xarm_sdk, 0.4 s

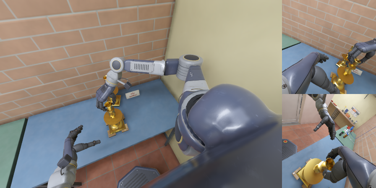R 468 -117 253, 0 0 -100, -3 100 0, 38, tips 15 20 124, 24 73 125, 6 73 125, -10 41 66, -21 39 59. L 387 32 241, 31 -77 -55, -94 -33 -6, 96, tips 15 12 123, 21 -106 124, 4 -106 125, -13 -107 122, -28 -104 102. Base. Camera 93 -49 762, 50 -39 -77, -61 -79 0
right.set_servo_cartesian([467.8, -116.6, 252.6, 179.9, -0.2, -178.2])
right.set_gripper_position(332)
right.move_thumb(14.9, 20.3, 124.1)
right.move_index(24.0, 72.8, 125.3)
right.move_middle(6.0, 72.8, 125.2)
right.move_ring(-9.7, 40.5, 65.6)
right.move_little(-21.0, 38.7, 59.3)
left.set_servo_cartesian([386.7, 32.5, 241.4, -173.9, -56.2, -75.7])
left.set_gripper_position(850)
left.move_thumb(15.0, 12.0, 123.1)
left.move_index(21.1, -105.6, 124.2)
left.move_middle(4.0, -106.2, 125.3)
left.move_ring(-12.6, -106.9, 121.5)
left.move_little(-28.1, -104.4, 102.2)
base.move(0.0, 0.0, 0.0)

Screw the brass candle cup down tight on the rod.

right.set_servo_cartesian([468.6, -114.0, 251.9, 179.9, -0.1, -140.5])
right.set_gripper_position(327)
right.move_thumb(14.3, 21.0, 124.1)
right.move_index(23.9, 72.6, 125.3)
right.move_middle(6.0, 72.2, 125.1)
right.move_ring(-9.8, 40.9, 65.1)
right.move_little(-20.7, 38.7, 59.3)
left.set_servo_cartesian([387.0, 33.9, 241.0, -173.8, -56.3, -75.8])
base.move(0.1, 0.0, 0.0)
